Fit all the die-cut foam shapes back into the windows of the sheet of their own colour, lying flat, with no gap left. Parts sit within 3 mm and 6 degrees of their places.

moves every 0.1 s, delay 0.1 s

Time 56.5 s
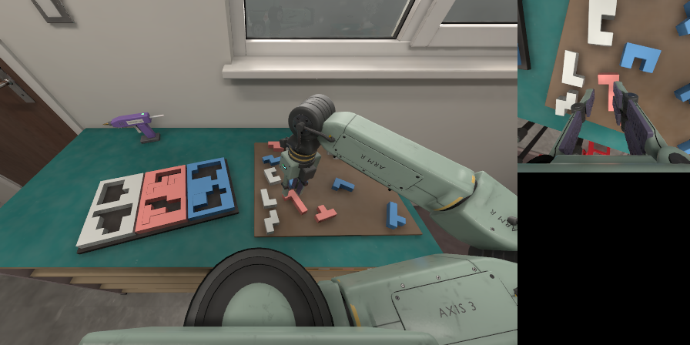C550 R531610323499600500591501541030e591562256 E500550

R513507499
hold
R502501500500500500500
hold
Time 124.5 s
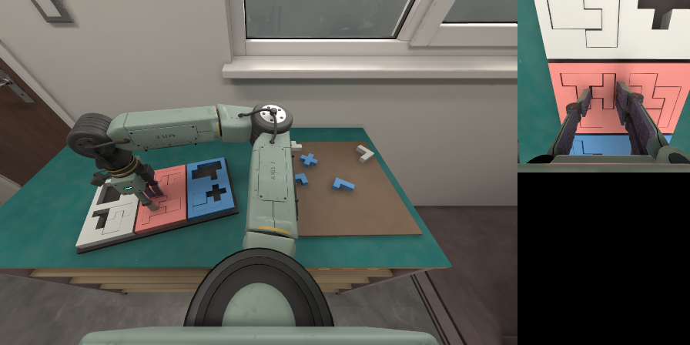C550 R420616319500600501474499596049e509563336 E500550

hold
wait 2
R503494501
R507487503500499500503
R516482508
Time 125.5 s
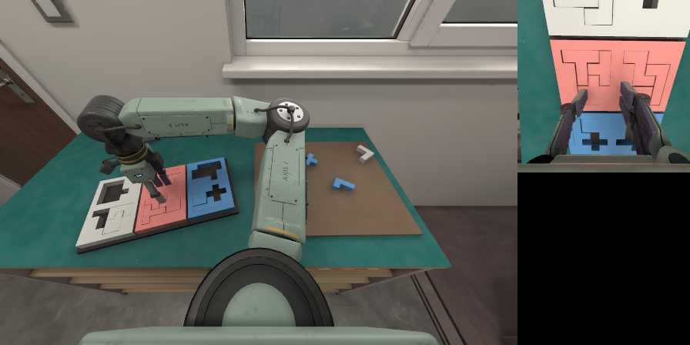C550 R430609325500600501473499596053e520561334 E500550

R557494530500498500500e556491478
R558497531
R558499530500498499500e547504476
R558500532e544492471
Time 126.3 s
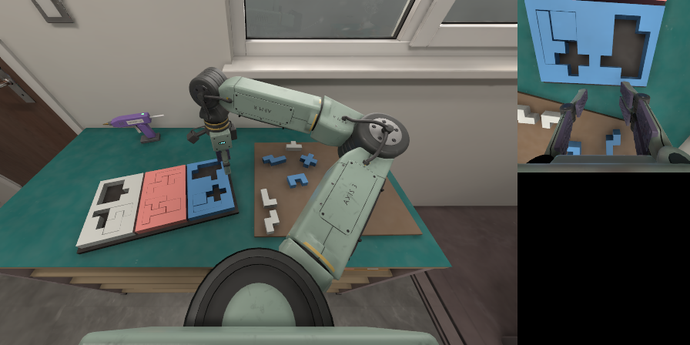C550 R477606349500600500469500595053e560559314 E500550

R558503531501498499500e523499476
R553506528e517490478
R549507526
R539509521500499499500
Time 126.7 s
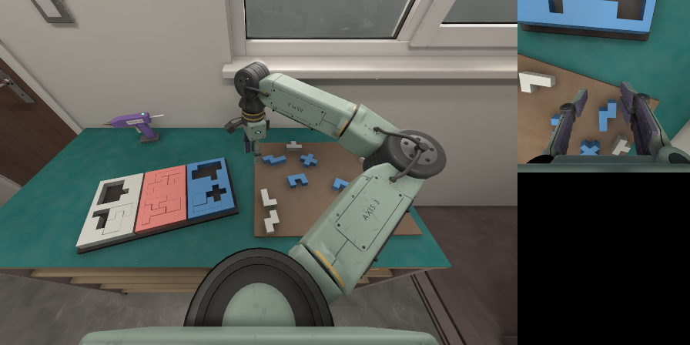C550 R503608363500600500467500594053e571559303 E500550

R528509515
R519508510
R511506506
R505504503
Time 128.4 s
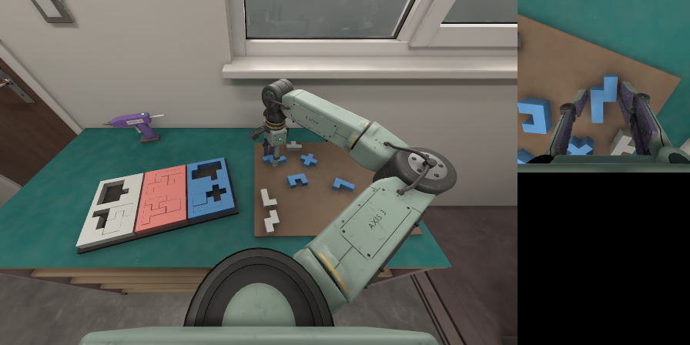C550 R515620369500600501466499594053e575566300 E500550

hold
hold
hold
hold
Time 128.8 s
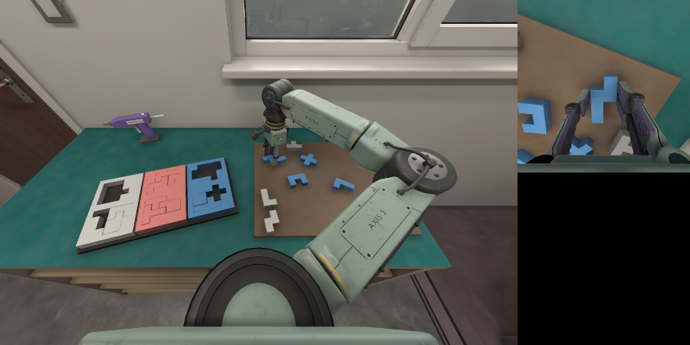C550 R515620369500600501466499594041e575566300 E500550

hold
hold
hold
hold
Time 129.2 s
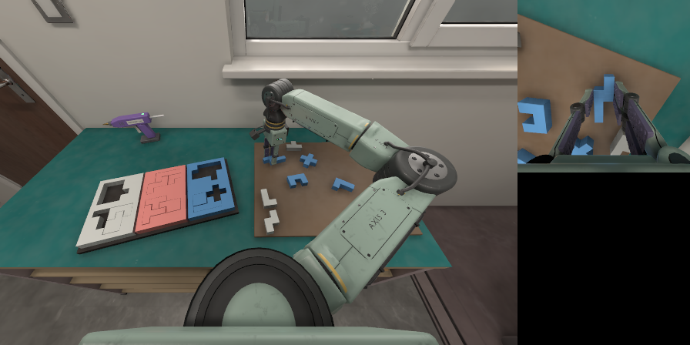C550 R515619369500600501466499594032e575566300 E500550

hold
R500493500
R500485500
R498478500500502500500
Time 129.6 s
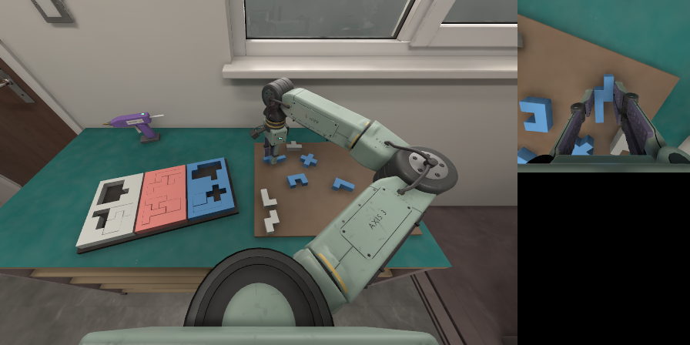C550 R515617369500600501466499594031e574564300 E500550

R494477499500505500500
R488479498500510499500
R482483496500516498500
R475488494500522498500
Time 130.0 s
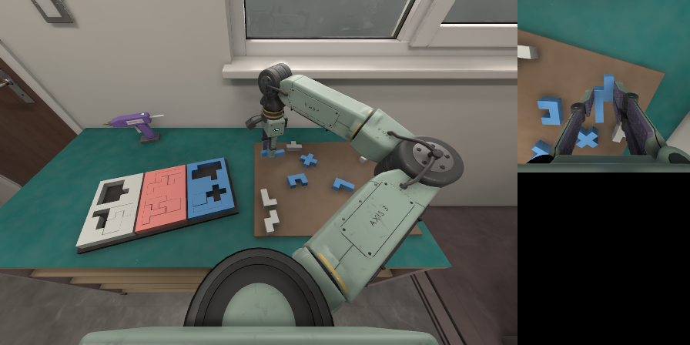C550 R511608368501600501479499598031e572559302 E500550

R469492493500527498500
R465495492500531498500
R463498491499533498500
R463500491499533498500
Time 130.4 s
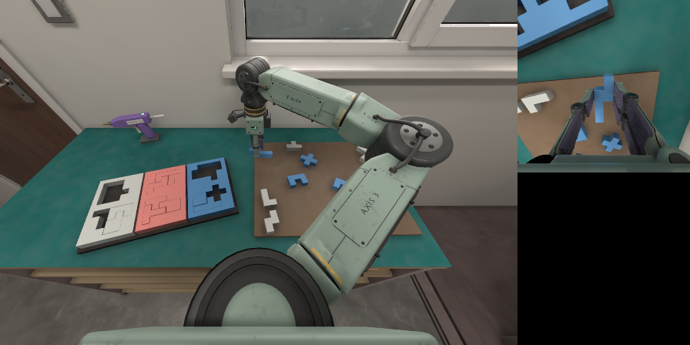C550 R497606365504600500520499598031e565552308 E500550

R463501491499533498500
R463500491499534498500
R462500491498534498500
R463501492498533499500
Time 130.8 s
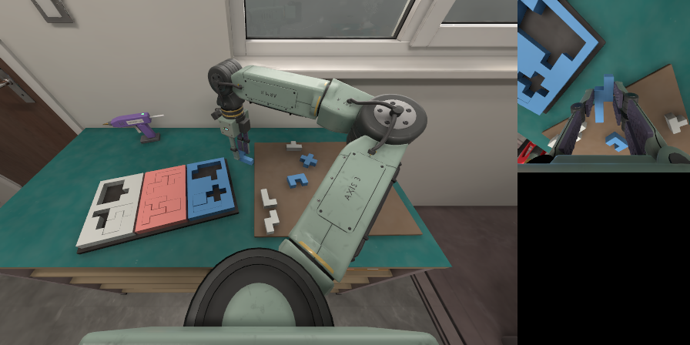C550 R482606361506600496562499578031e554547315 E500550

R463503491498533499500
R466504492498531499500
R468505493498528499500e479504515
R474506494499523499500e486514514
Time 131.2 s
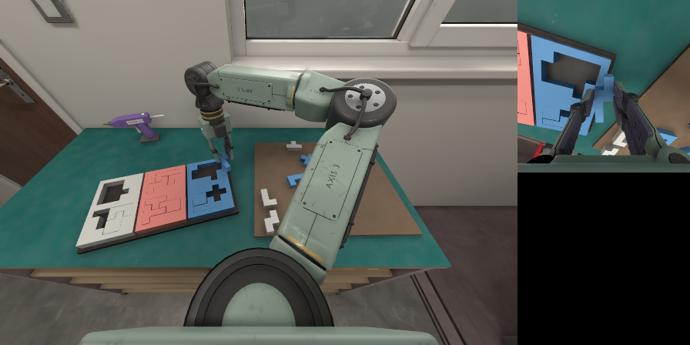C550 R468607358505599491589499545031e544545321 E500550

R481507495499518500500e490514511
R488506497499512500500
R493504498500507500500
R496503499500503500500
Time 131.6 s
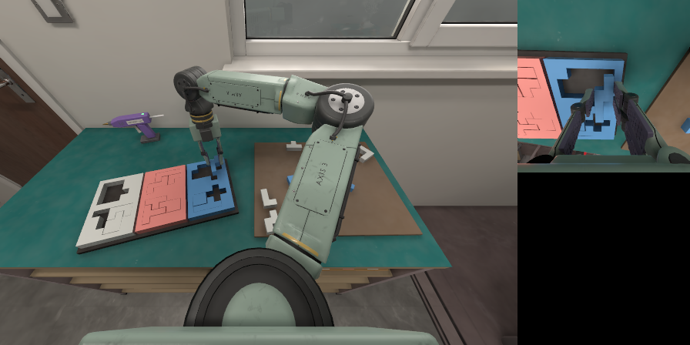C550 R462610357504599488596499527031e541548323 E500550

hold
hold
hold
R500504501
R500507502
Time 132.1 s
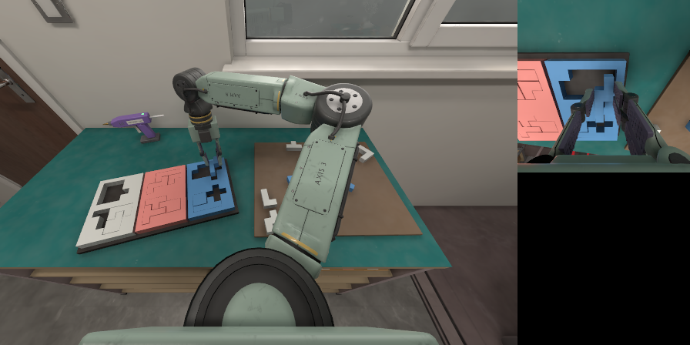C550 R462610356504599489597499526031e541548324 E500550

R500509502
R500507501
R500505501
R500502501501500500500
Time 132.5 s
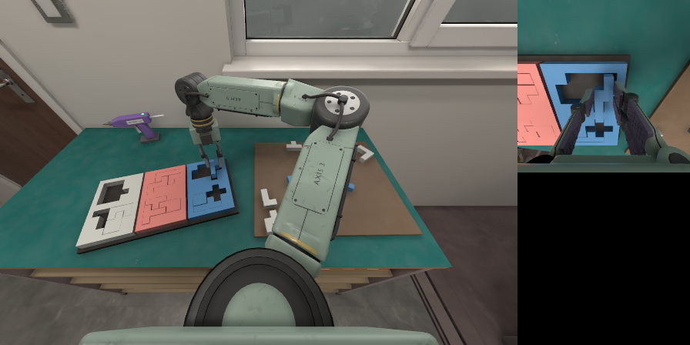C550 R462614357504599488597499526031e541550324 E500550

R500502500505500501500
R500504498509500503500
R502506497509500503500
R503507498506500502500
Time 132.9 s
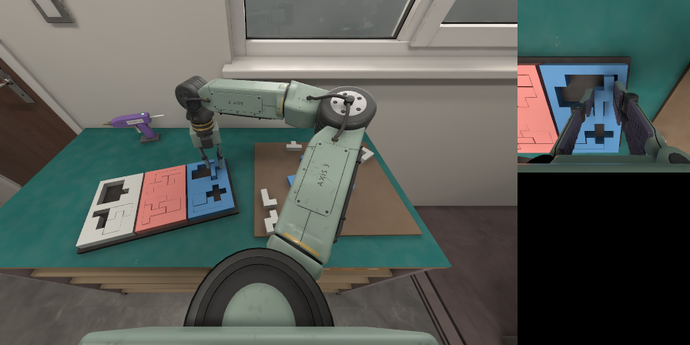C550 R462615357501600498597499526031e544549322 E500550

R502505499503500501500
hold
hold
R500500500500500500520
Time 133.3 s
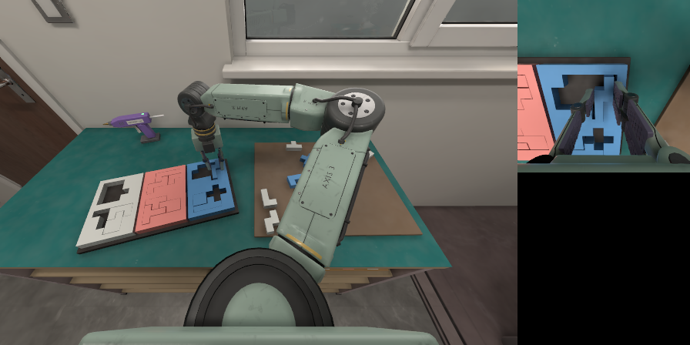C550 R462616356500600501597500526031e546549321 E500550

hold
hold
hold
hold
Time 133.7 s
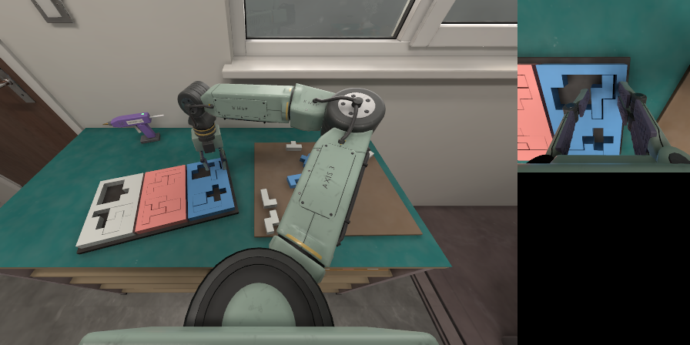C550 R462616356500600501597500526051e546549321 E500550

hold
hold
hold
R503494500
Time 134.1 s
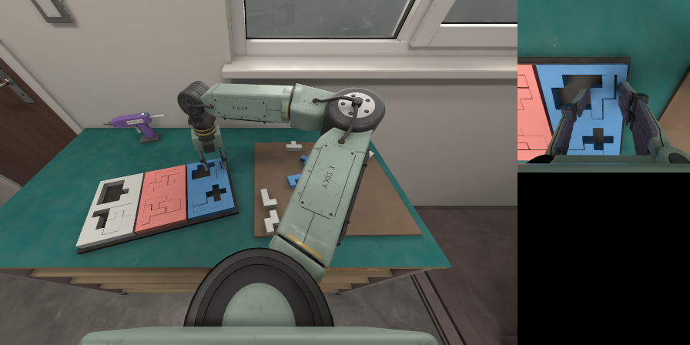C550 R462616356500600501597500526051e546549321 E500550

R508488501500500499524
R519483502500499499500
R529483504500498500500
R543484506500497500500
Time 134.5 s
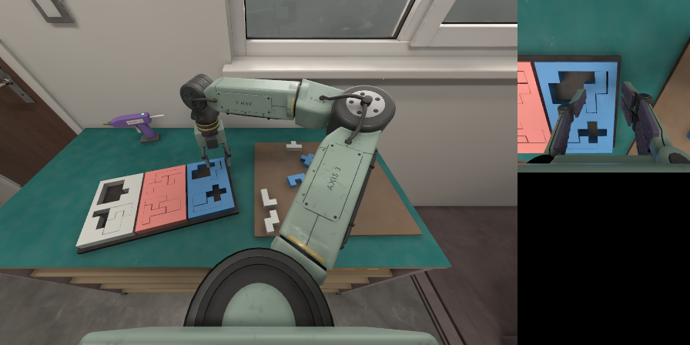C550 R469610357501600501596499527065e551547317 E500550

R554487507500496500500
R562490508500496500500
R565494508499496500500
R566496509499495500500
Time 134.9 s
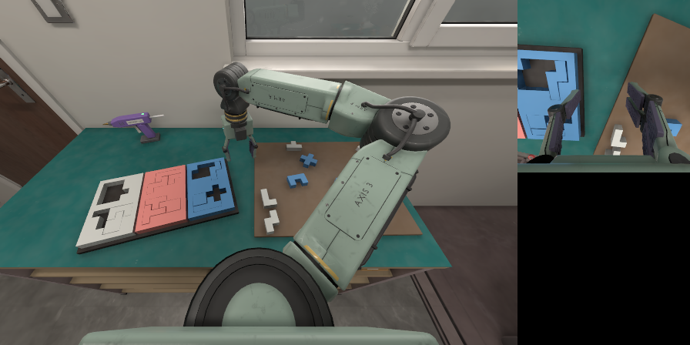C550 R493606360500600501594500533075e565547305 E500550

R567499509500495500500
R566500509500496499500
R566500509500496499500
R567500509500496499500
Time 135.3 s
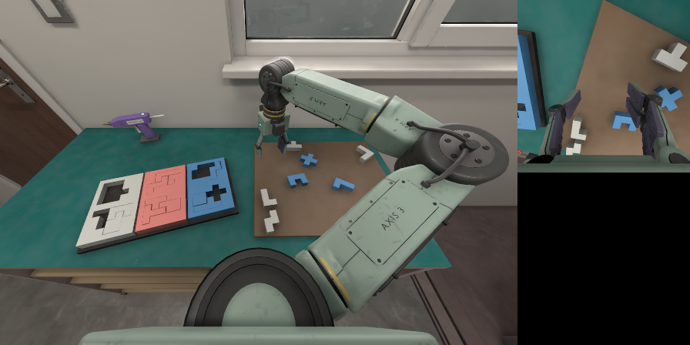C550 R520605364500600500592500539075e576551292 E500550

R567500509500495499500
R566500509500495499500
R567500509500496499500
R565500509500496500500
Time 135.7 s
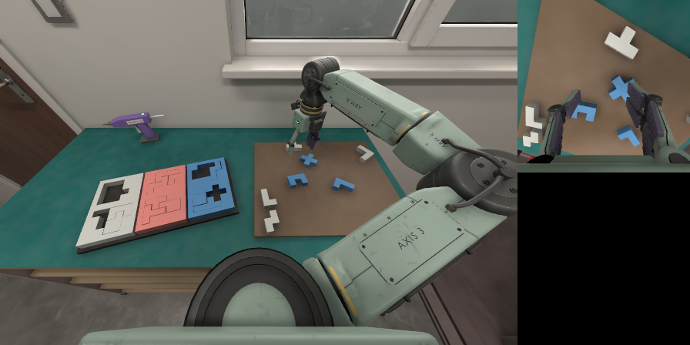C550 R548605367500600500589500545075e582554284 E500550

R565500509500496499500
R566500509500496499500
R566500509501495499500
R567501509501495499500
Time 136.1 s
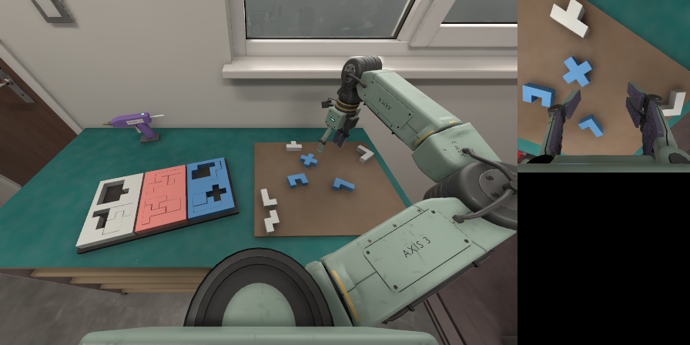C550 R575605371500600500586500550075e583557281 E500550

R565504509500496499500
R560506509500496499500
R553508508501496499500
R544509506501497498500
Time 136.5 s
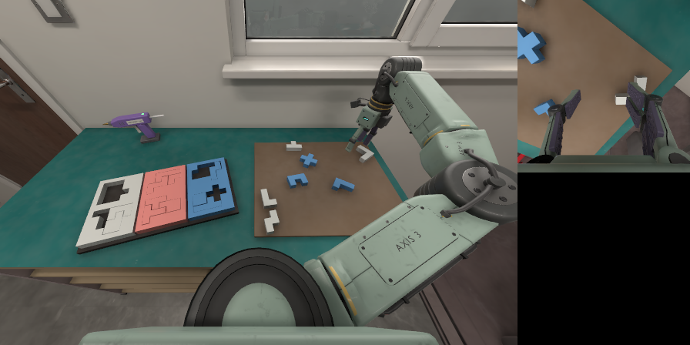C550 R600607373499600500583501556075e582559286 E500550

R533510506500498498500
R521508505
R513506503501499499500
R506503502
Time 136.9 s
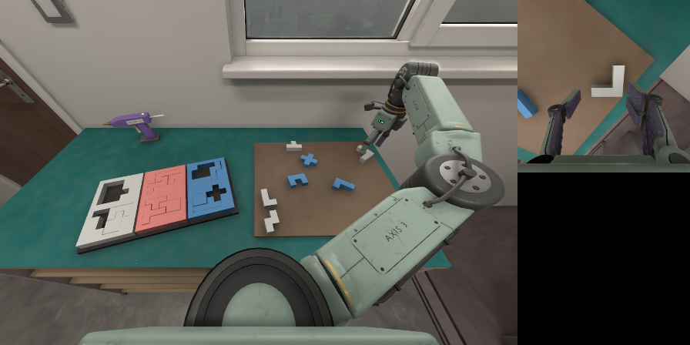C550 R610611375500600500582500557075e580562290 E500550

hold
hold
hold
R499507501
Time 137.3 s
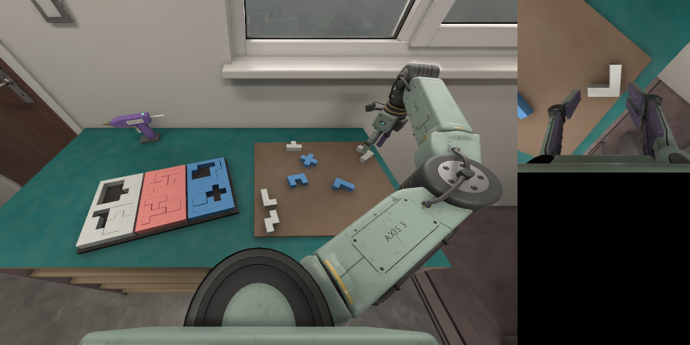C550 R611611375500600501582499558075e580562290 E500550

R498514502499500500500
R498519502
R499517502
R500513500
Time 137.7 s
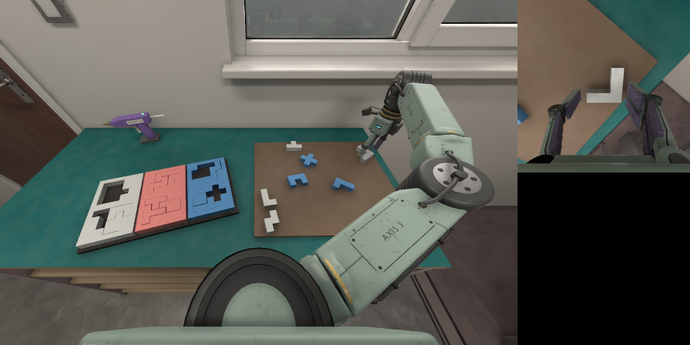C550 R610617376500600500582500558075e580565291 E500550

R500508500
R500504500
hold
hold
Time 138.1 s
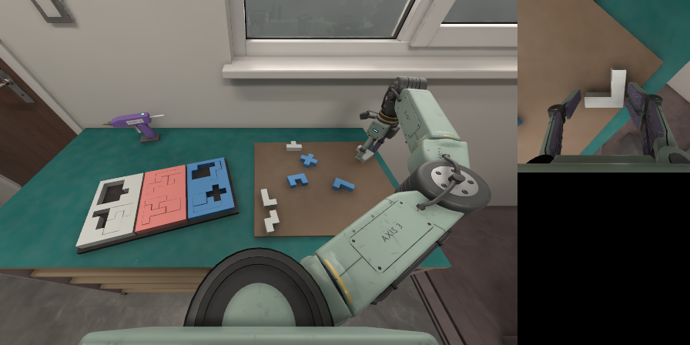C550 R610619376501600500582500558075e581566291 E500550

R500500500500500500474
hold
hold
hold
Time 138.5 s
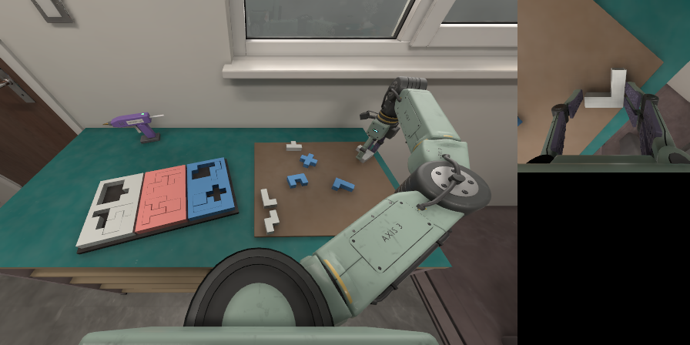C550 R610619376501600500582500558064e581566291 E500550

hold
hold
hold
hold
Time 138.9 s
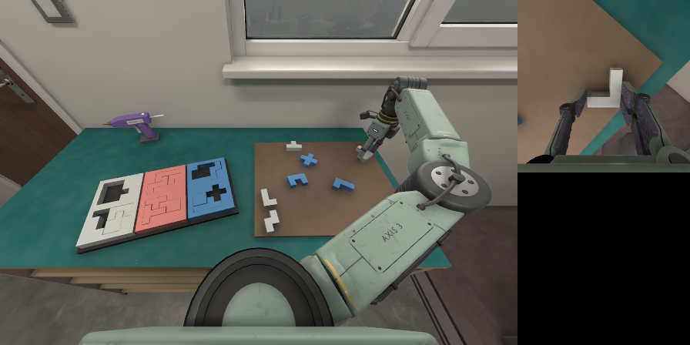C550 R610619376501600500582500558051e581566291 E500550

hold
hold
R500493500500500500497
R500485500
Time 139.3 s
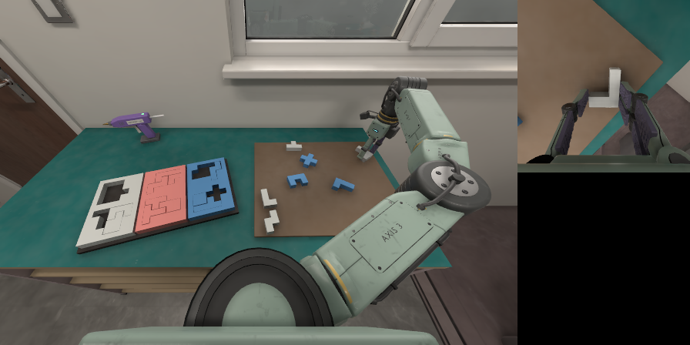C550 R610619376500600500582500558049e581566291 E500550

R496478500501498500496
R491477498500496500500
R480479496500493500500
R468483494500489500500
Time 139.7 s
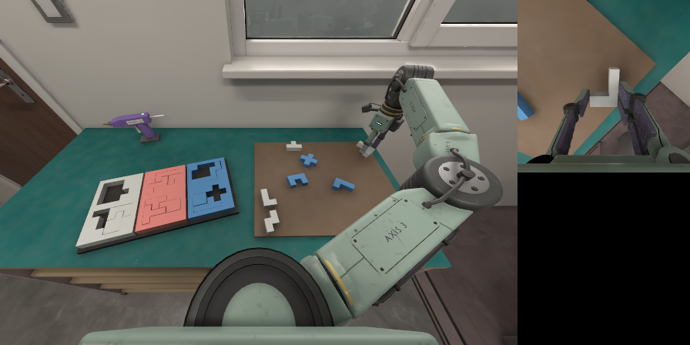C550 R608611375501600500580499561046e580562290 E500550

R455487492500485500500
R445490490500481501500
R437495489500478501500e507500485
R434498488499477501500
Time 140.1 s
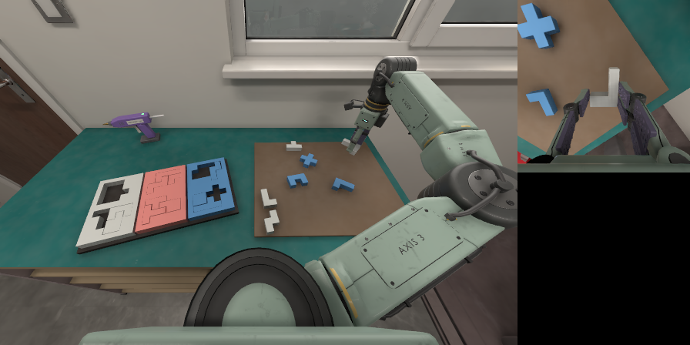C550 R588606372501600501564499577046e583558283 E500550

R432500488499477500500
R433500488500477501500
R431500488500476501500
R432500488499476501500
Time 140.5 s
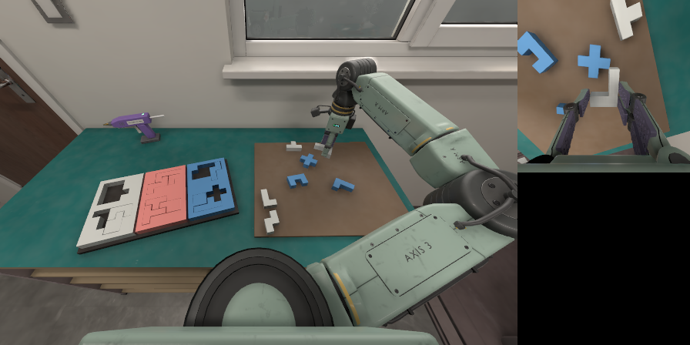C550 R561606367501600501536498593046e584559280 E500550

R431500488499476501500
R433500488500477501500
R433499488500477501500
R433500488500477500500
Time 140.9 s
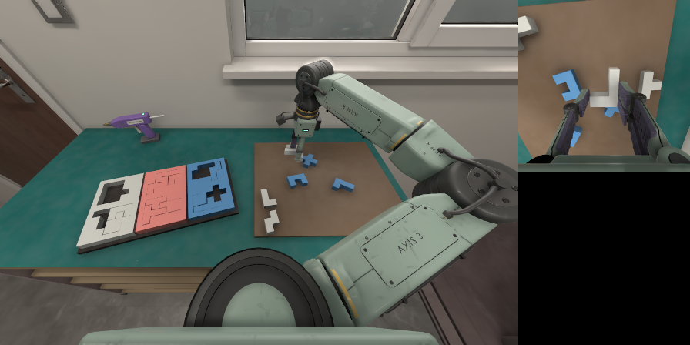C550 R530606362501600501499499600046e581558287 E500550

R433500488500477500500
R432500488499477501500
R433499488499477501500
R434500489500477501500
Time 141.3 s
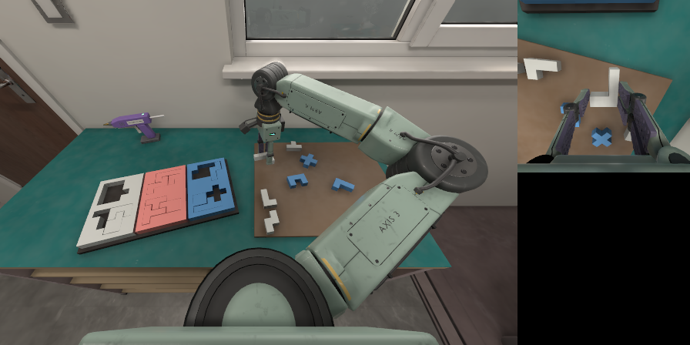C550 R503606357501600501468500595046e573557300 E500550

R432500488500476501500
R432500488500476500500
R434500488500477500500
R432500488500477501500
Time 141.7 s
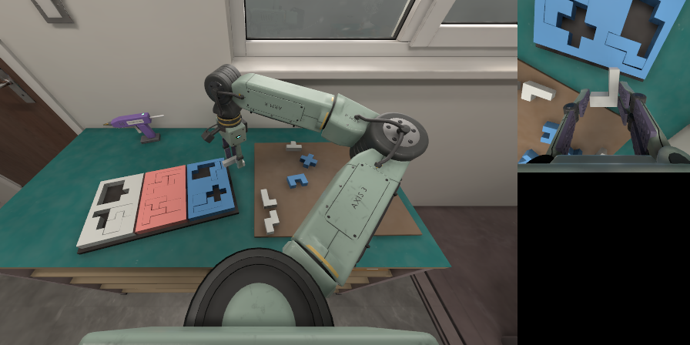C550 R475606352501600501438500578046e557555315 E500550

R434500489500478501500
R434499489500478501500
R432499488500477500500
R432500488500476500500
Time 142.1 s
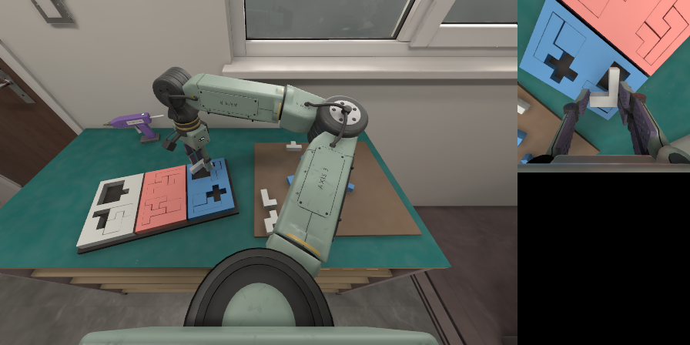C550 R448606348500600501416500555046e536555328 E500550

R434500488501477501500
R433500488501477501500
R433500488501477501500
R434501489500477500500
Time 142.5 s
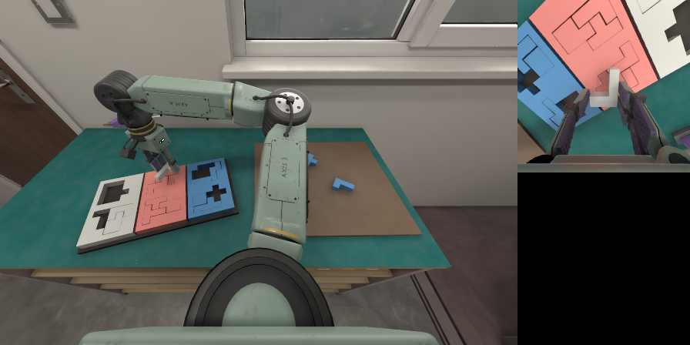C550 R424606343500600501404500529046e517555334 E500550

R433501489500477501500
R435503489501477501500
R439505490501479501500
R446507491501481501500
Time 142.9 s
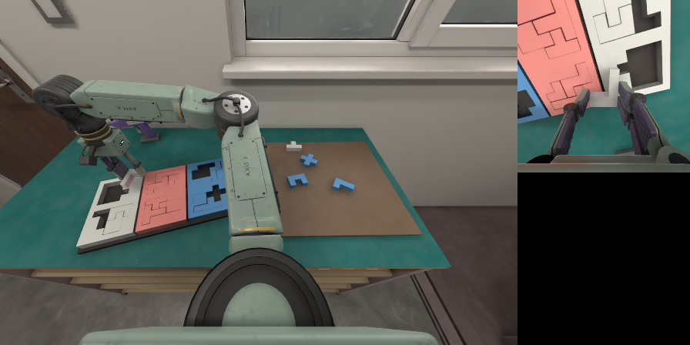C550 R397606338500600501400500496046e490556334 E500550

R456508493500485501500
R466509495500488501500
R478508498501493501500
R487506499501496501500
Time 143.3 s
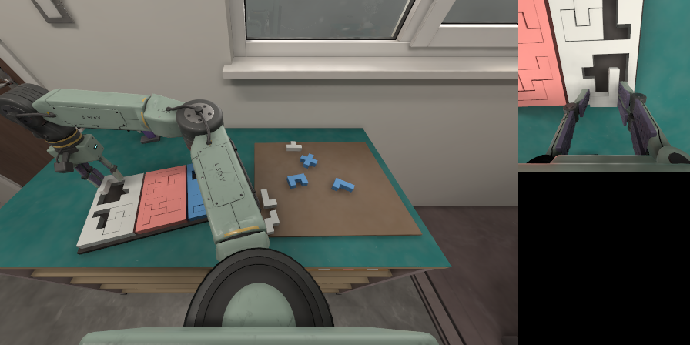C550 R379610335500600501403500475046e469559330 E500550

R494503500
hold
hold
hold
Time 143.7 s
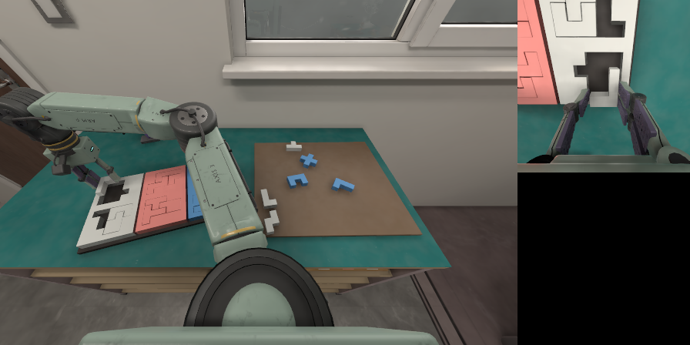C550 R377610335499600501404500474046e468560329 E500550

hold
R500505500500499500500
R500509499500499499500
R500511499
R499510499
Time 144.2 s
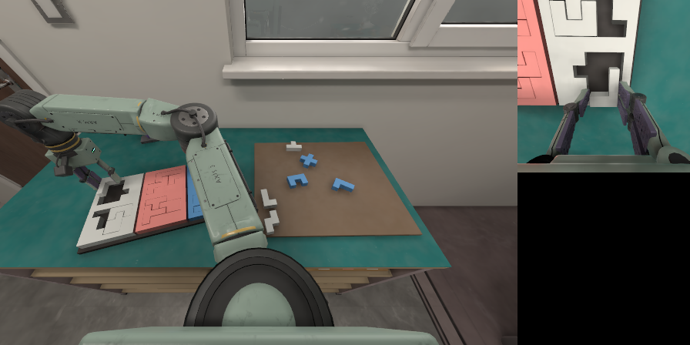C550 R377613335500600501404500473046e467561329 E500550

R498509500
R496509501
R497506501
hold
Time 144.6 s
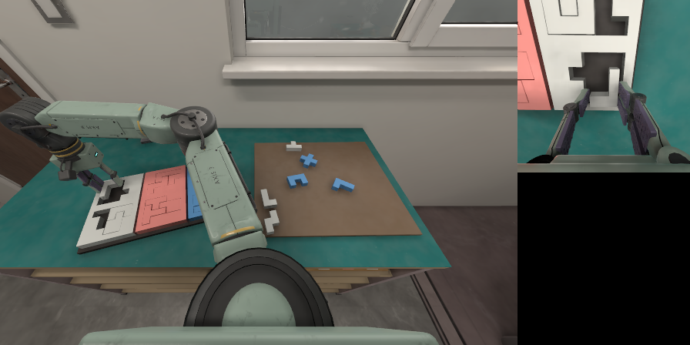C550 R376616335500600501404500473046e466563329 E500550

hold
R500501500500500500526
hold
hold
